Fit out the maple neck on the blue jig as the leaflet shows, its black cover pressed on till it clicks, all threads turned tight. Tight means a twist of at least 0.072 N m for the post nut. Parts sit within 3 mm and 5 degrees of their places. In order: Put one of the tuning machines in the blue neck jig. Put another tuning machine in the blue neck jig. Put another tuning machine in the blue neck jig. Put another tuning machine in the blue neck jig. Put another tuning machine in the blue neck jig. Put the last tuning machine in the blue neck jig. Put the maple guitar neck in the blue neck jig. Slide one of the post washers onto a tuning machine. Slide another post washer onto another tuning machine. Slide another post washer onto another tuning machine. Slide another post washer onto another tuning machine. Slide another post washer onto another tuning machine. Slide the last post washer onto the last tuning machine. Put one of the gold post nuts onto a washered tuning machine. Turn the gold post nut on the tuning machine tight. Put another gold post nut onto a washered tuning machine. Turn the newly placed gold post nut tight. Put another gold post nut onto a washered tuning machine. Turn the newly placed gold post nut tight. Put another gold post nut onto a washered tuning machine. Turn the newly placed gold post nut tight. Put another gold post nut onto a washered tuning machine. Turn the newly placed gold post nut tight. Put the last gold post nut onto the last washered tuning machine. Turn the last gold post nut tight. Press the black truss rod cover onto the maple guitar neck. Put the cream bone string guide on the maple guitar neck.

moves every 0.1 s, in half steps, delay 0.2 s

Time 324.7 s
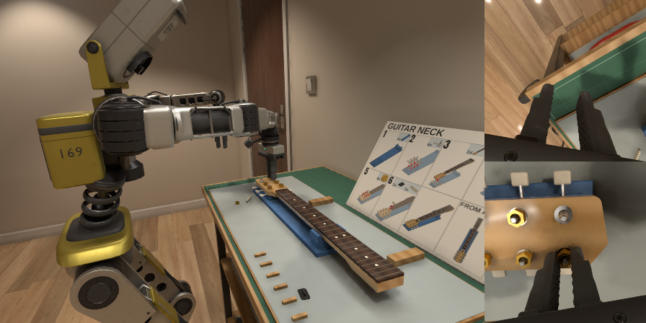C515 R521582499500600500457500590013e496518431 L472561552500600501587500451025e400508559

R500500500500610500500
R500500500499614499500
R500500500499614499500
R500500500500614500500
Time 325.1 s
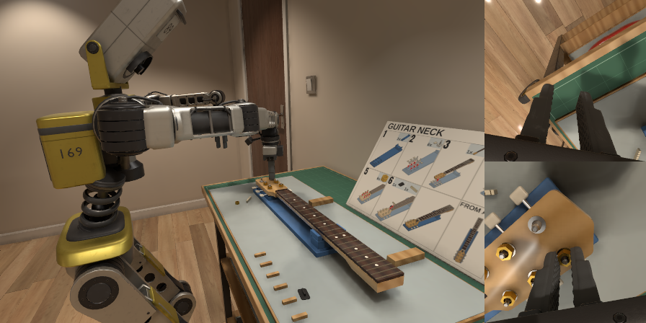C515 R521582499500600500529500596013e496518431 L472561552500600501587500451025e400508559

R500500500500614500500
R500500500500614500500
R500500500499612499500
R500500500499612499500
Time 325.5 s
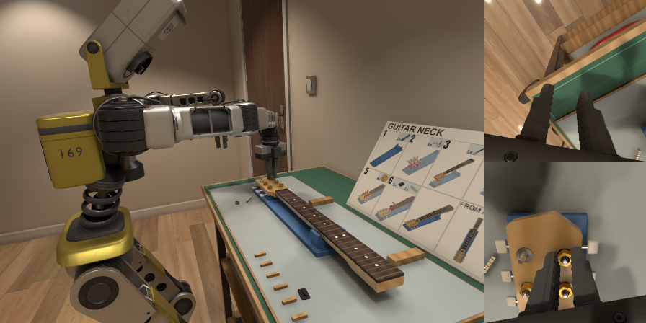C515 R521583499500600500592500539013e496518432 L472561552500600501587500451025e400508559

R500500500499614499500
R500500500500614500500
R500500500500614500500
R500500500499614499500
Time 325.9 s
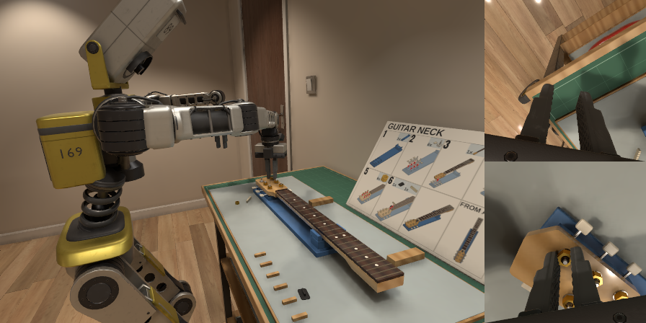C515 R521583499500600500589500454013e496518432 L472561552500600501587500451025e400508559

R500500500499614499500
R500500500499614499500
R501500499500612500500
R501500499500612500500
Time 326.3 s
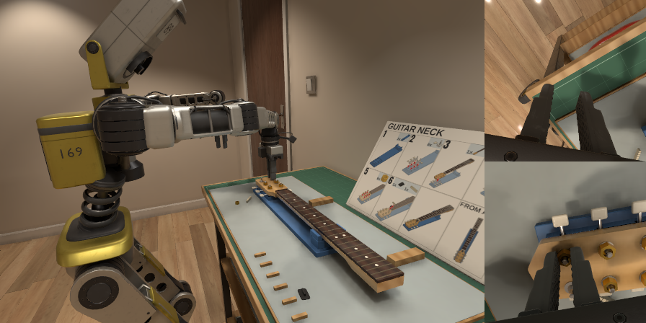C515 R521583499500600500522500402013e496518432 L472561552500600501587500451025e400508559

R500500500499614499500
R500500500499614499500e497490503
R500500500500614500500
R500500500500614500500
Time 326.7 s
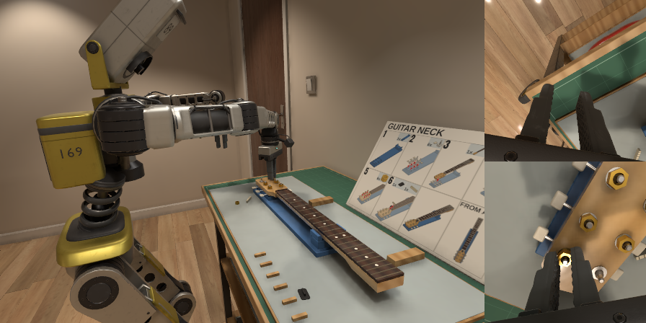C515 R521583499500600500440500420013e496518432 L472561552500600501587500451025e400508559

R500500500500614500500
R500500500500596500500
R500500500500550500500
R500500500500514500500
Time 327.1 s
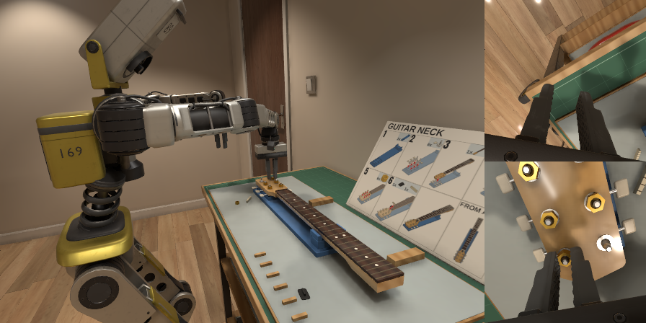C515 R521583499500600500400500493013e496516432 L472561552500600501587500451025e400508559

hold
hold
R500500500500500500510
R500500500500500500508
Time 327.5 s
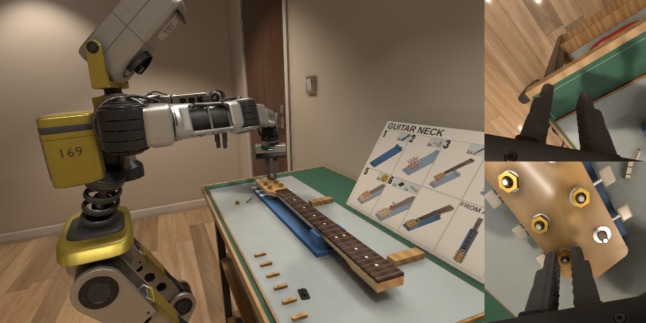C515 R521583499500600500400500507013e496516432 L472561552500600501587500451025e400508559

hold
hold
R500500500500482500500
R500500500500440500500
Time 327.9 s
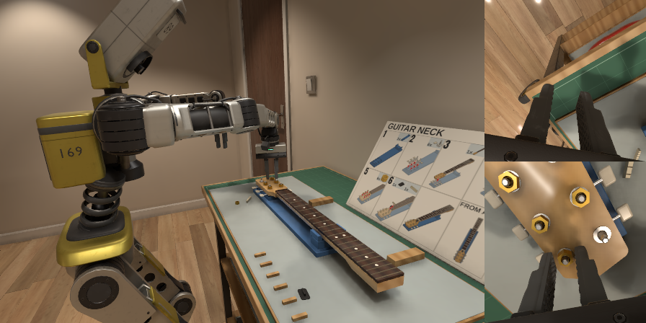C515 R521583499501600500400501507021e496516432 L472561552500600501587500451025e400508559

R500502500499404501500
R500502500499392501500
R500500500500392500500
R500498500500392500500
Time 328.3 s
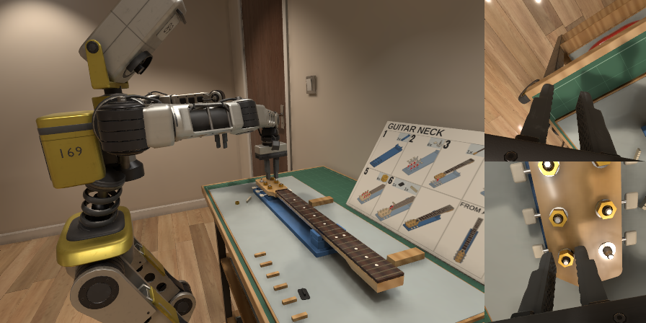C515 R521583499500600500410500457021e496517432 L472561552500600501587500451025e400508559

R500500500500390500500
R500500500501390501500
R500500500501392501500
R500500500500392500500
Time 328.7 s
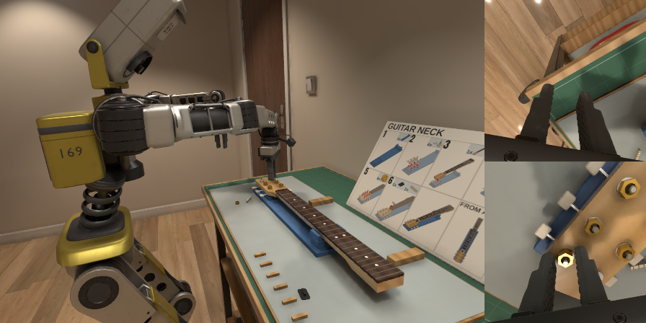C515 R521583499500600500472500404021e496517432 L472561552500600500587500451025e400508559

R500500500500392500500
R500500500500390500500
R500500500500390500500
R500500500500392500500
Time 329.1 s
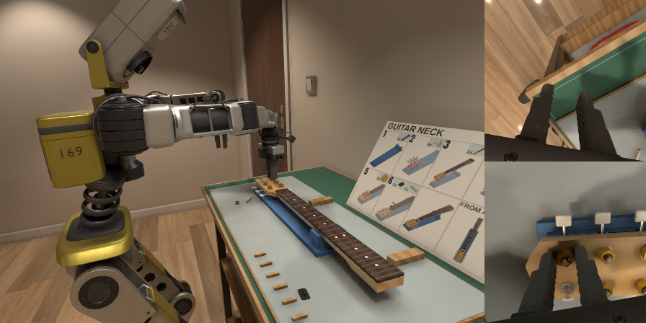C515 R521583499500600500552500415021e496517432 L472561552500600501587500451025e400508559

R500500500501392501500
R500500500501392501500
R500502500500392500500
R500502500500390500500
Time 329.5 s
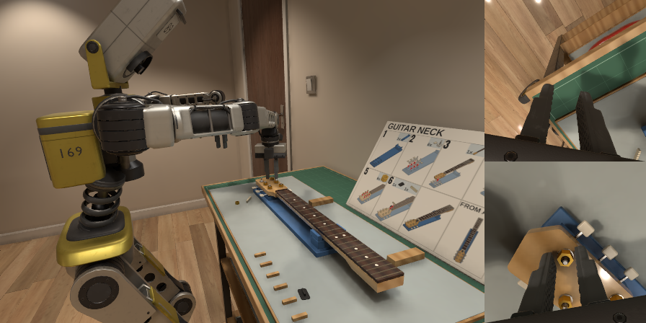C515 R521583499500600500598500482021e496518432 L472561552500600501587500451025e400508559

R500500500500390500500
R501498499500392500500
R500500500500410500500
R500500500500452500500
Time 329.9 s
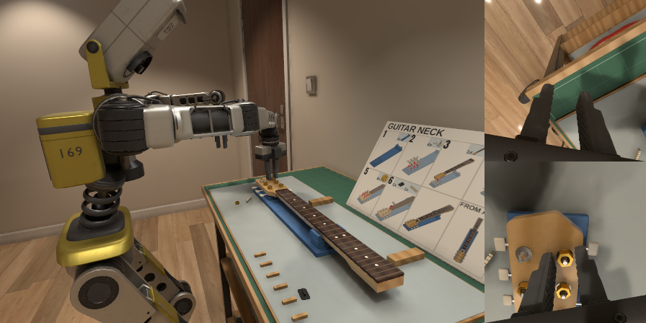C515 R521583499501600500579499561021e496518432 L472561552500600501587500451025e400508559

R500500500499486501500
hold
R499500501500500500500
R500500500500500500479
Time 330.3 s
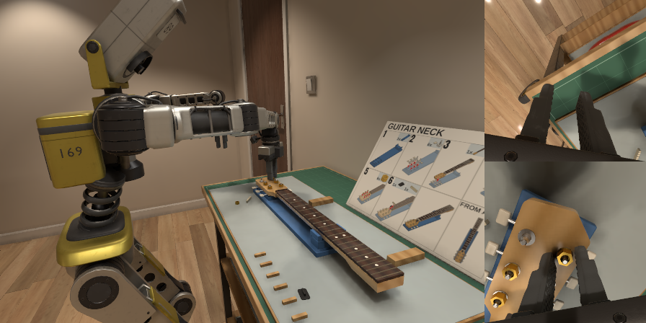C515 R521583499500600500556500583021e496518432 L472561552500600501587500451025e400508559

hold
R500500500
hold
R500500500500518500500
R500500500500560500500
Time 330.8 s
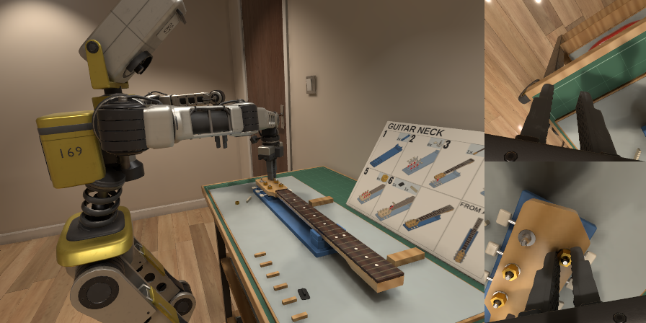C515 R521583499500600500556500583013e496518432 L472561552500600501587500451025e400508559

R500500500500596500500
R500500500500608500500
R500500500499610499500
R500500500499610499500
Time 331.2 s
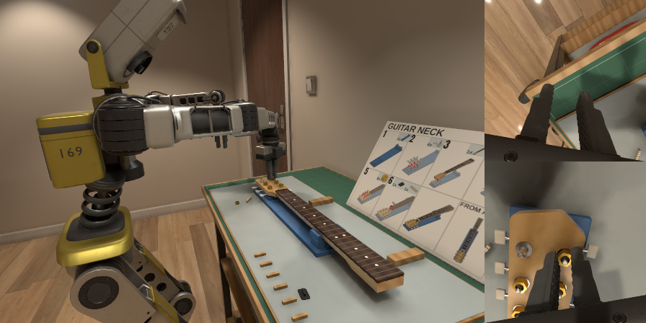C515 R521583499500600500585500553013e496518432 L472561552500600501587500451025e400508559

R500500500501610499500
R500500500501610499500
R500500500500610500500
R500500500499610499500
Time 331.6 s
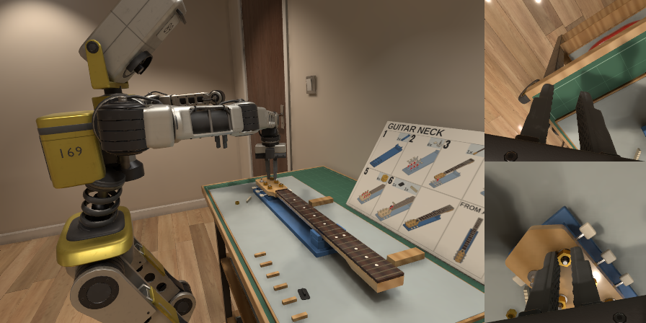C515 R520583499500600500596500472013e496518431 L472561552500600500587500451025e400508559

R500500500499610499500
R500500500500608500500
R500500500500608500500
R501500499499610499500
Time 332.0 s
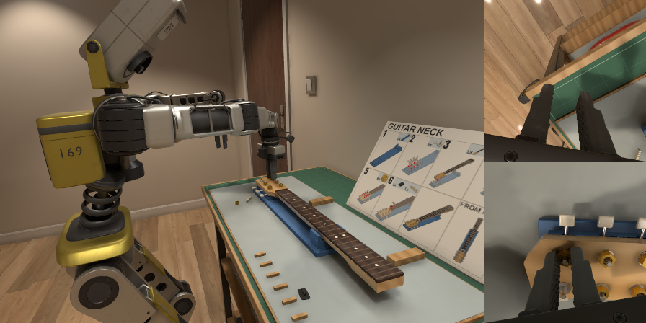C515 R520583499500600500543500410013e496518432 L472561552500600501587500451025e400508559

R501500499499610499500
R500500500500610500500
R500500500500612500500
R500500500500612500500
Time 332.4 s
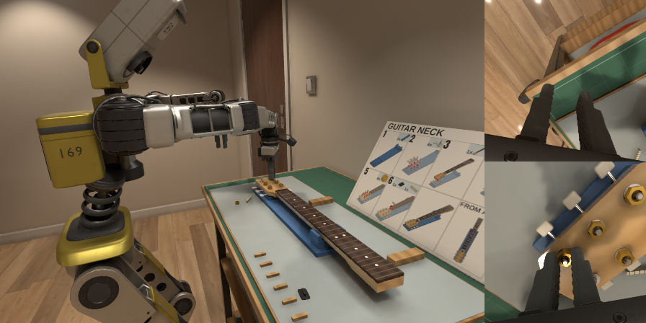C515 R520583499501600500462500408013e496517431 L472561552500600500587500451025e400508559

R500500500500594500500
R501500499499550501500
R500500500499516501500
hold
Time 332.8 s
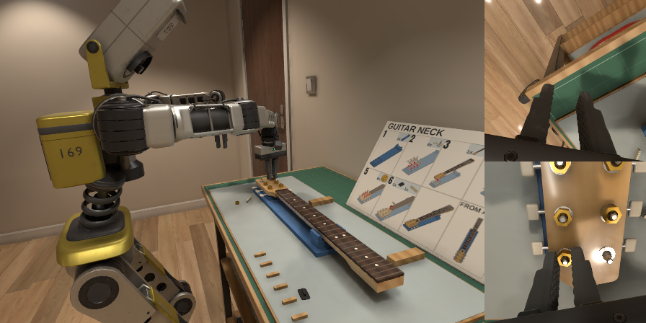C515 R521583499501600500408501462014e496517432 L472561552500600501587500451025e400508559

hold
R500500500501502499511
hold
hold
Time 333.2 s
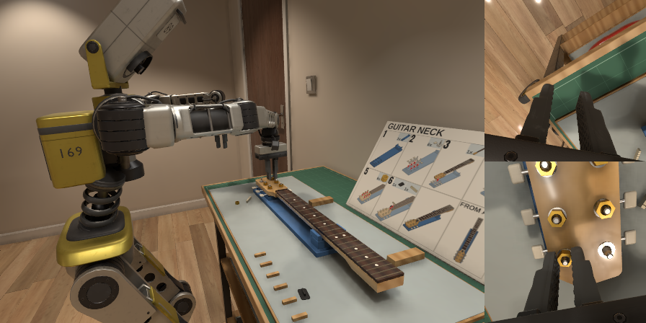C515 R521583499500600500405500468014e496517432 L472561552500600501587500451025e400508559

hold
R500494500
R497476497
R485466490500488500500e516468482 Le501500499
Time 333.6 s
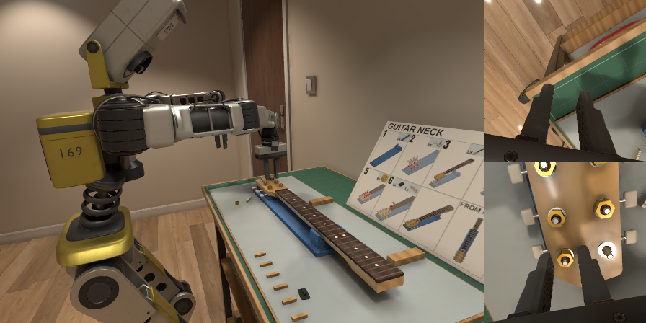C515 R521583499501600500405501468025e496517432 L472561552500600501587500451025e400508559

R463474478500462500500
R450486470500436500500
R451492472499416501500
R455498476499406501500
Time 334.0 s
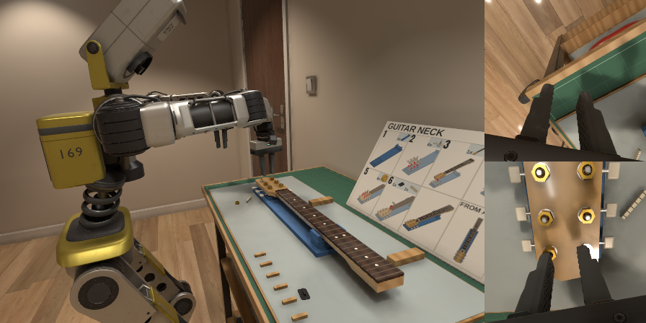C515 R515577495501600500413501450025e500512427 L472561552500600500587500451025e400508559

R460500478500402500500
R464500479500402500500
R467500479499402501500
R465502481499402501500
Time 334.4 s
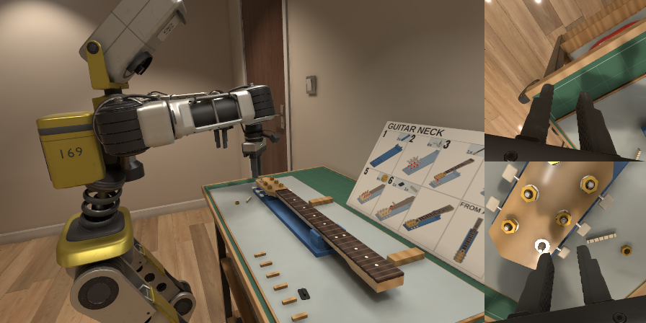C515 R505577490501600501468501405025e505509420 L472561552500600500587500451025e400508559

R465502481500402500500
R467502482500402500500
R467504479499402501500
R464510479499402501500
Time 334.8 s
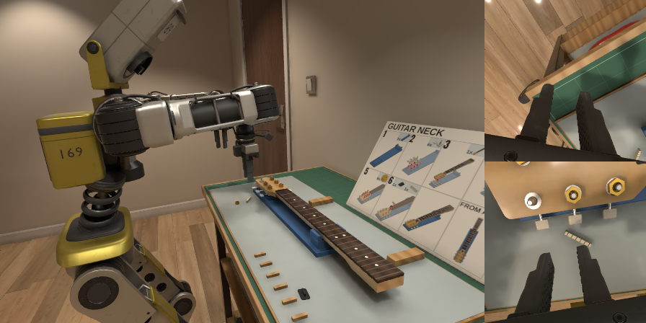C515 R497577486501600501542500409025e507509416 L472561552500600500587500451025e400508559

R464518479500402500500
R467524479500410500500
R474530484500428500500
R480526491500450500500
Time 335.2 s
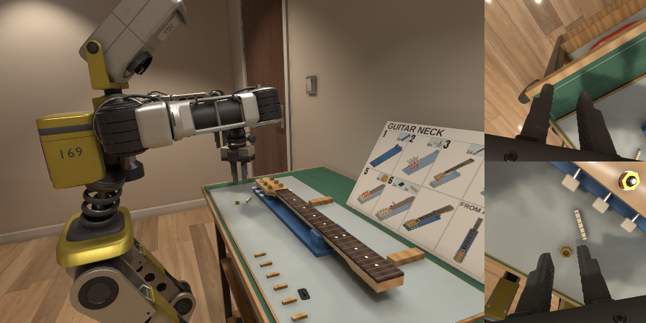C515 R489580481501600501593500462025e508510413 L472561552500600500587500451025e400508559

R492514497499476501500
R499504499
R500500500500500500500
R500500500
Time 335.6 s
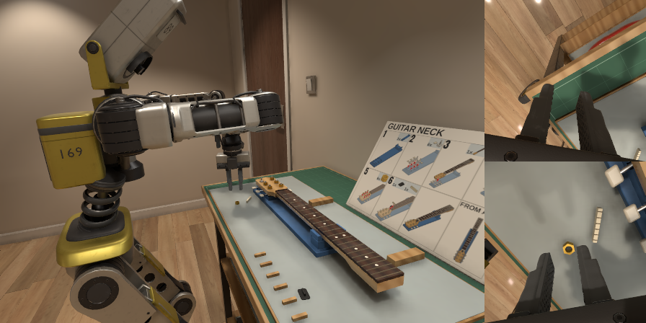C515 R486584480500600500600500493025e508513413 L472561552500600501587500451025e400508559

R501504499
R502518493500502500500
R502532487500504500500
R502542487500504500500
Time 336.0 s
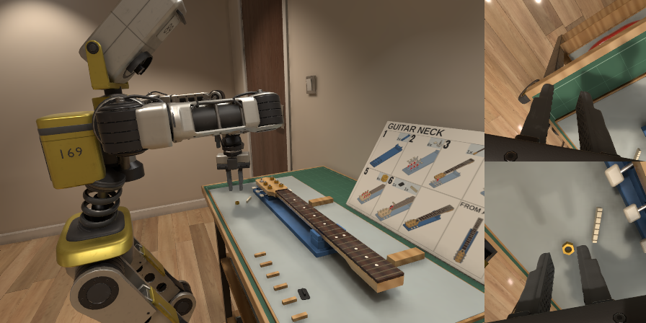C515 R486585479500600500600500493025e508513413 L472561552500600501587500451025e400508559

R502544490
R500534494
R500520497
R500508500
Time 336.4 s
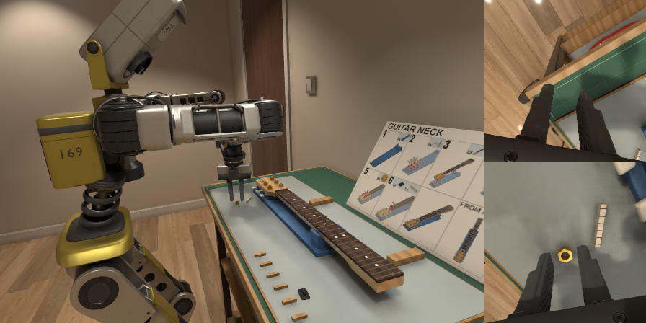C515 R486594477500600500600500491025e509517412 L472561552500600501587500451025e400508559

hold
hold
R500500500500500500475
hold
hold
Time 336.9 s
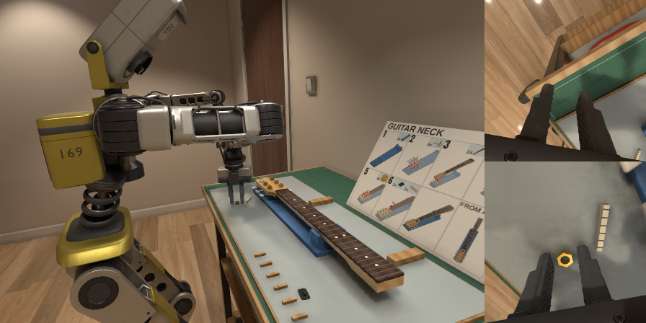C515 R486596477500600500600500491025e508519412 L472561552500600501587500451025e400508559

hold
hold
R500484500
R501464501
R503444503
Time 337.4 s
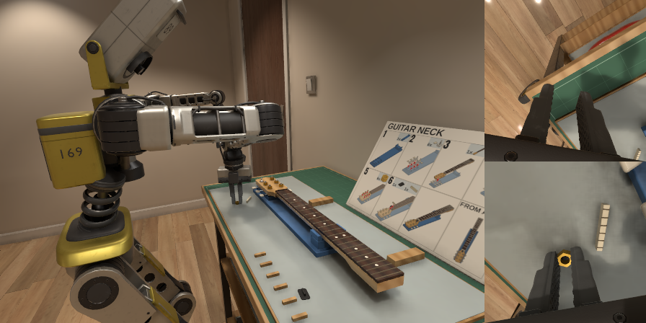C515 R486595477500600500600500491013e508519412 L472561552500600501587500451025e400508559

R504428504
R518430513500480500500
R532446525499454501500
R532466528499432501500
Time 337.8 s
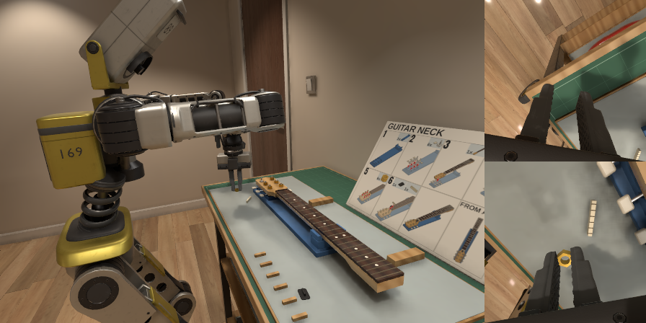C515 R487582478501600501600500493013e509513410 L472561552500600501587500451025e400508559

R529482525500416500500
R526492522500408500500
R523496519500404500500
R521498519501404501500
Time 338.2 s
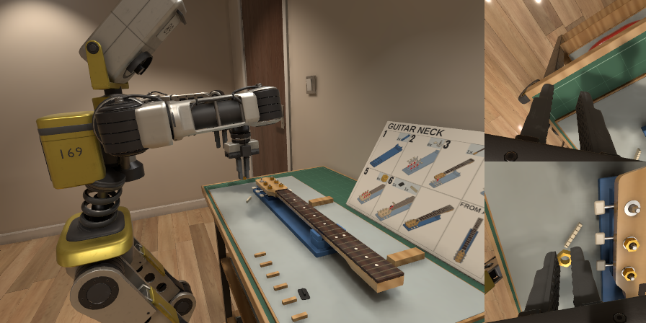C515 R495575483500600500589500546013e508510413 L472561552500600501587500451025e400508559

R522498518501406501500
R522496518501406499500
R521496519501406499500
R521498519500406500500
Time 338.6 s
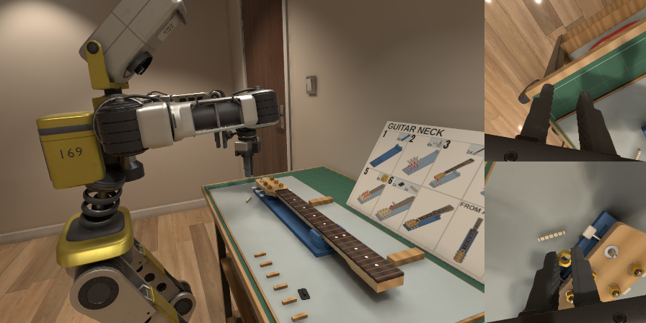C515 R500574487499600500535500594013e507511416 L472561552500600501587500451025e400508559

R522498518500406500500
R523496519500404500500
R526496522500406500500
R526496522500416500500
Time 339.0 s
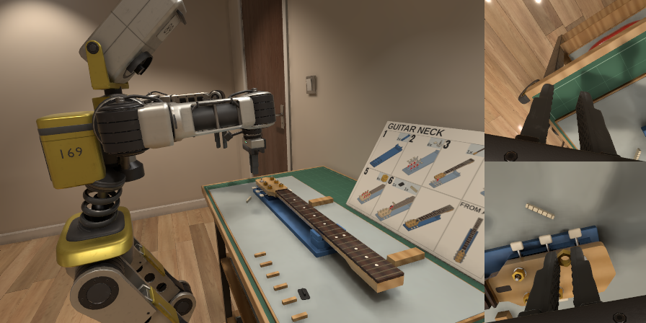C515 R505574491500600500464500593013e505512419 L472561552500600501587500451025e400508559

R525496521501430499500
R518498513501458499500
R505500506500484500500
hold
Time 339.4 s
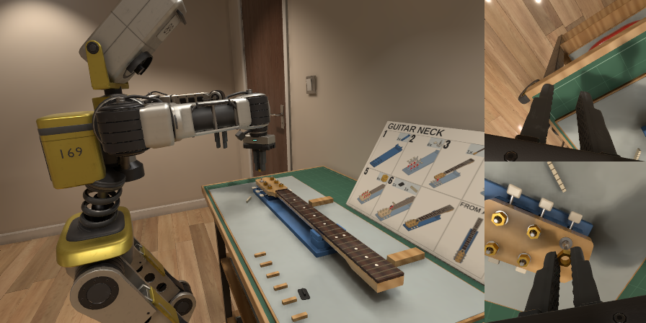C515 R510573496500600500419500558013e502513424 L472561552500600501587500451025e400508559

R500500500
hold
R500512500
R499526499
R499536501
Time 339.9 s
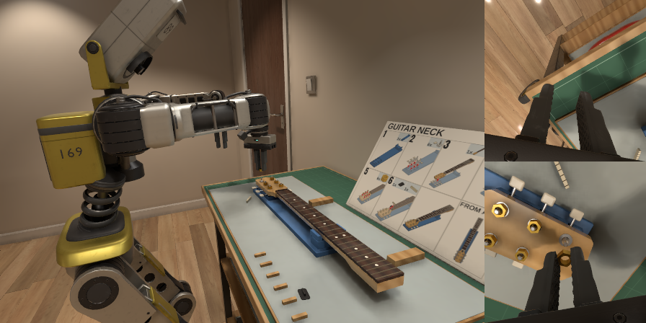C515 R511573496500600500417500555013e501513425 L472561552500600501587500451025e400508559

R499536501
R500530500
R500520500
R500510500
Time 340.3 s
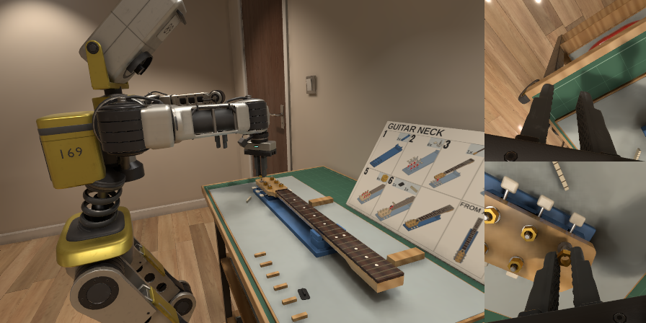C515 R510580496500600500417500556013e501517425 L472561552500600501587500451025e400508559

hold
hold
R500502500500546500500
R500502500500594500500
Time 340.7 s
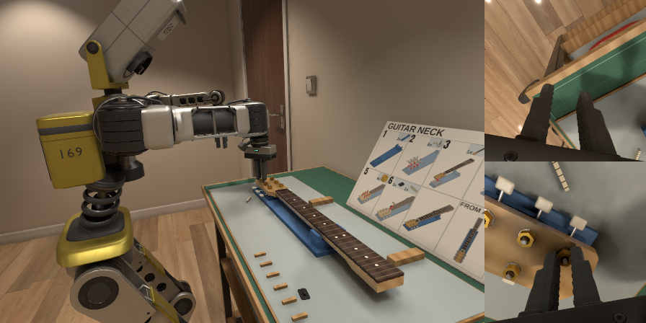C515 R510582496500600500417500556013e501518425 L472561552500600501587500451025e400508559

R500502500500610500500
R500502500500612500500
R500502500500612500500
R500502500500612500500
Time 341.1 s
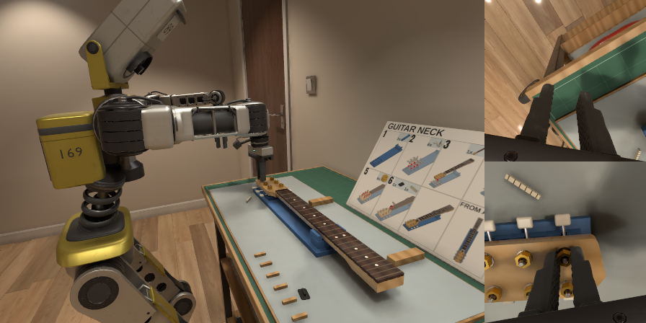C515 R510582496500600500469500595013e501518425 L472561552500600501587500451025e400508559

R500502500500614500500
R500502500500614500500e500492503
R500502500500612500500
R500502500500612500500
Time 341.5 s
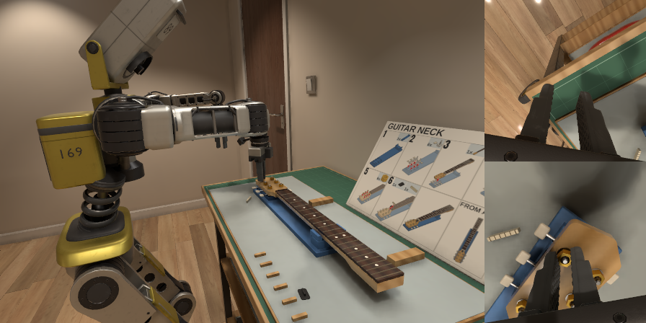C515 R510582496500600501552500586013e501518425 L472561552500600501587500451025e400508559

R500502500500610500500
R500504500499610501500
R500504500499612501500
R500504500499612499500
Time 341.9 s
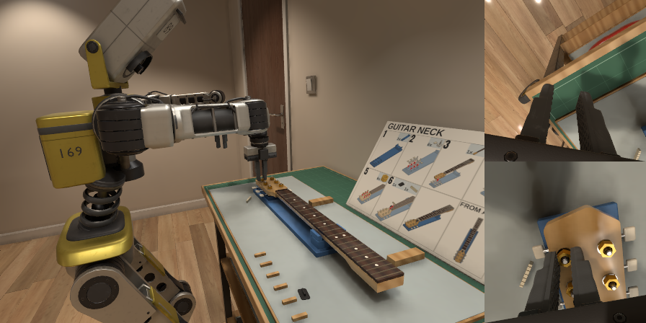C515 R510582496500600501598500518013e501516425 L472561552500600501587500451025e400508559

R500504500499610499500
R500504500500610500500
R500504500500612500500
R500504500500612500500
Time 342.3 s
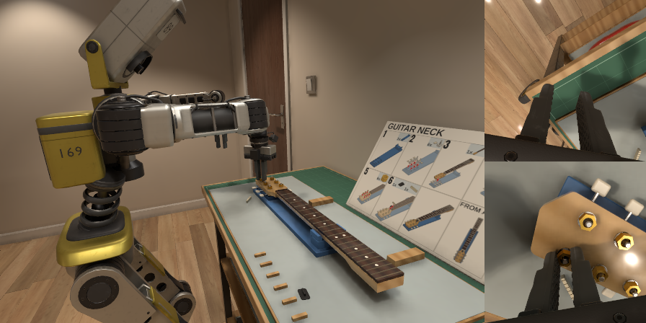C515 R510582496500600500578500437013e501516425 L472561552500600501587500451025e400508559

R500504500500612500500
R500504500500612500500
R500504500499610501500
R500504500499610501500
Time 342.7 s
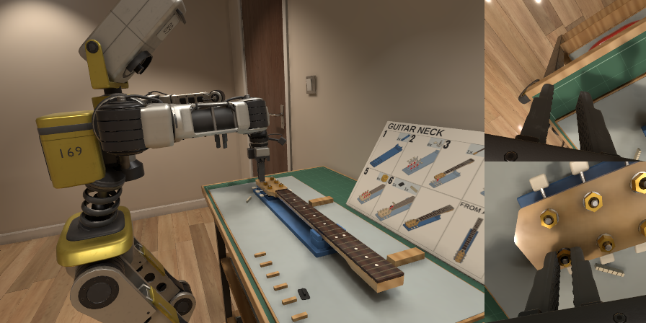C515 R510582496501600500503500400013e501516425 L472561552500600501587500451025e400508559

R500504500500612500500
R500504500500612500500
R500504500500612500500
R500504500500604500500
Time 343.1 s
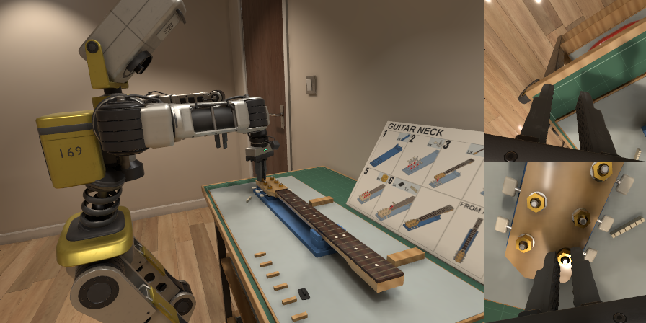C515 R510583496500600500427500432013e501515426 L472561552500600501587500451025e400508559

R500504500500564500500
hold
hold
hold
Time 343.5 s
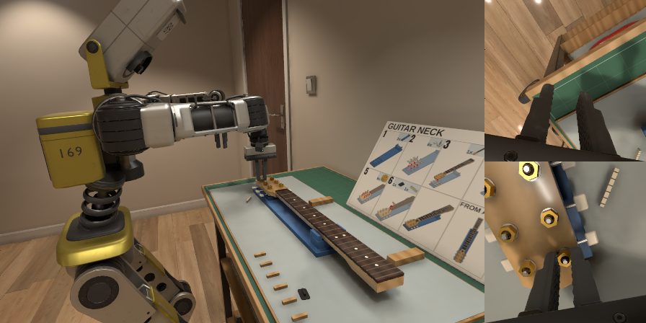C515 R510583496500600500401500485013e501515426 L472561552500600501587500451025e400508559

R500500500500500500500
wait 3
R500500500500500500510
R500500500500500500508
hold
hold
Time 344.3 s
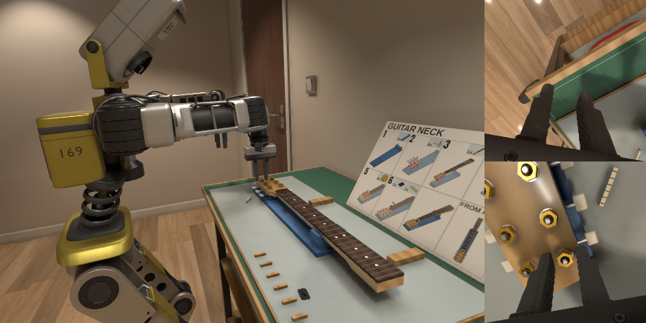C515 R510583496500600500401500486023e501515426 L472561552500600501587500451025e400508559

R500500500500482500500
R500502500500436500500
R500502500500400500500
R500502500501388501500
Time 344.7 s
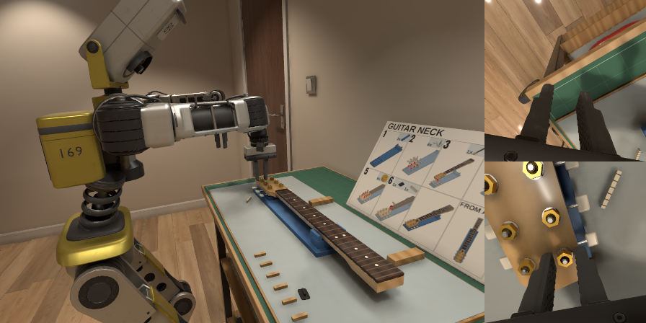C515 R510583496500600500404500473021e501515426 L472561552500600501587500451025e400508559

R500500500501386501500
R500500500500388500500
R500500500500388500500
R500500500500386500500
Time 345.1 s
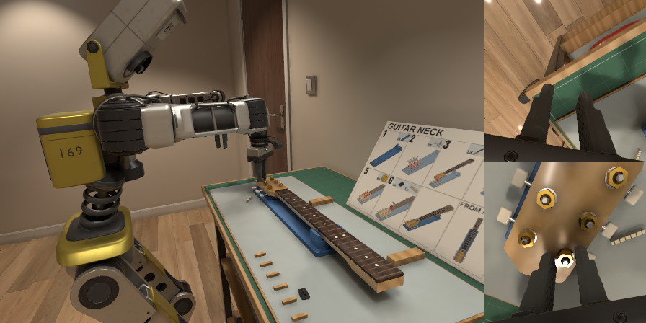C515 R510583496500600501457500410021e501516425 L472561552500600501587500451025e400508559

R500500500500386500500
R500500500500386500500
R500500500500386500500
R500500500501386501500
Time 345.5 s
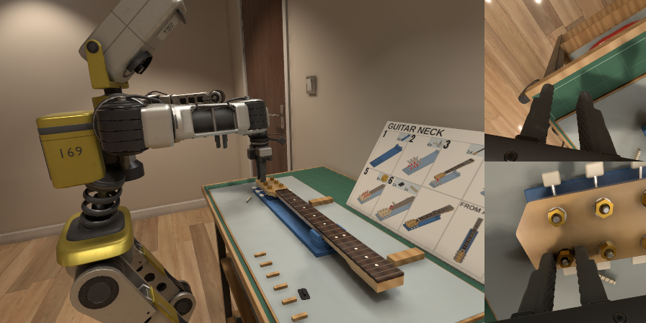C515 R510583496500600500541500409021e501516426 L472561552500600501587500451025e400508559

R500500500501388501500
R500500500500388500500
R500500500500386500500
R500500500501386501500
